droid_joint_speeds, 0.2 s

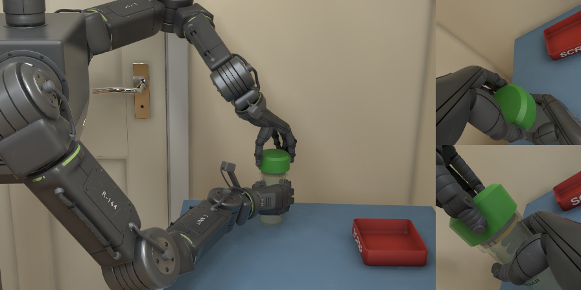R joints 29 -2 -67 74 -49 -21 160, 494 242 897, 17 97 -16, 99 -17 0, 25, tips 14 16 103, 18 55 104, 4 51 104, -10 58 101, -23 67 92. L joints 105 51 -121 124 51 -75 106, 487 214 966, -2 -2 -100, -91 -40 2, 60, tips 10 -6 105, 18 -79 106, 3 -79 105, -11 -76 103, -23 -74 92. Torso joints 749. Base. Camera 287 -1091 1466, 6 94 -34, 100 -6 1

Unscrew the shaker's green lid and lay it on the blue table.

[0.00, -0.01, 0.00, -0.01, -0.02, 0.01, 0.01, 0.88, 0.000, 0.000, 0.000, 0.000, 0.000, 0.000, 0.000, 0.000, 0.000, 0.000, 0.000, 0.000, 0.000, 0.000, 0.000, 0.64, -1.03, -0.81, -0.44, 1.08, -0.36, 1.97, 0.44, 0.010, 0.000, 0.000, 0.000, 0.000, 0.000, 0.000, 0.000, 0.000, 0.000, 0.000, 0.000, 0.000, 0.000, 0.000, 0.002, 0.000, 0.000, 0.00]
